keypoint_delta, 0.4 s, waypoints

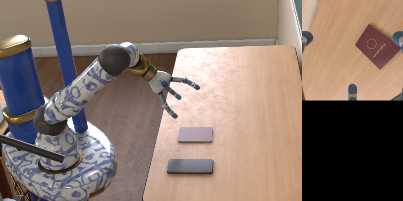R 13 983 1629, 69 71 -11, -70 70 11, 136, tips 0 -76 147, 66 38 147, -65 38 147. Camera 1147, -6 51 86, 99 11 0

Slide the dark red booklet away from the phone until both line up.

done
